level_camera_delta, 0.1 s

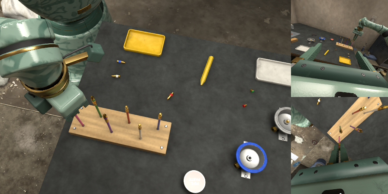R -151 488 188, 1 100 -1, 73 -1 -69, 7. L 151 386 624, -18 10 -98, -98 -6 18, 110. Camera 627, 0 92 40, 100 0 0

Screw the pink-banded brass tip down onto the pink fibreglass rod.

R500500499500506500498 L500500500
